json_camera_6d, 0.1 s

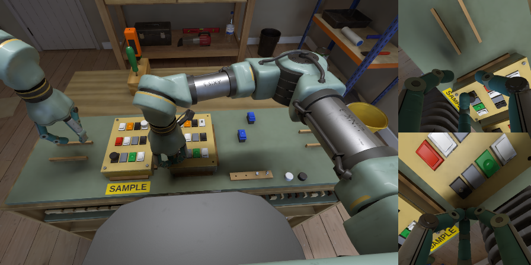R -80 78 553, 0 62 79, 36 74 -57, 4, tips 0 -8 146, 9 6 147, -10 6 147. L -351 7 536, 0 61 79, -6 -79 61, 37, tips 0 27 146, 23 -14 147, -23 -14 147. Base. Head -4 52. Camera 577, 0 -61 -79
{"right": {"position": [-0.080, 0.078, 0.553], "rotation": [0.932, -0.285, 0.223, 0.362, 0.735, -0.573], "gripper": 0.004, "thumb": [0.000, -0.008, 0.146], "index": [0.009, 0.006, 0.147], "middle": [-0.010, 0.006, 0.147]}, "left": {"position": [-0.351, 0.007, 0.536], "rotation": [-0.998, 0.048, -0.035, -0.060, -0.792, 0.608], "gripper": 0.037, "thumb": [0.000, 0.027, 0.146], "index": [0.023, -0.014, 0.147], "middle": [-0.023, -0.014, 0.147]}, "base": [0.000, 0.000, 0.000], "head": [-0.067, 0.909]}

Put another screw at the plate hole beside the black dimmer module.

{"right": {"position": [-0.079, 0.076, 0.553], "rotation": [0.932, -0.285, 0.223, 0.362, 0.735, -0.573], "gripper": 0.000, "thumb": [0.000, -0.004, 0.144], "index": [-0.002, 0.002, 0.141], "middle": [0.002, 0.002, 0.141]}, "left": {"position": [-0.351, 0.007, 0.536], "rotation": [-0.998, 0.048, -0.035, -0.059, -0.791, 0.608], "gripper": 0.037, "thumb": [0.000, 0.026, 0.146], "index": [0.022, -0.013, 0.146], "middle": [-0.023, -0.013, 0.146]}, "base": [0.000, 0.000, 0.000], "head": [-0.067, 0.909]}
